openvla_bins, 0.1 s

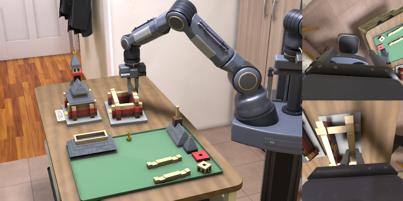R -79 -44 1842, 1 91 42, 98 -10 19, 18. L 417 -14 1254, 2 91 42, -97 -9 23, 110. Base. Camera 838, -1 -91 -42

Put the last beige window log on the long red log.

128 131 129 128 128 128 19 128 128 128 128 128 128 255 128 128 128
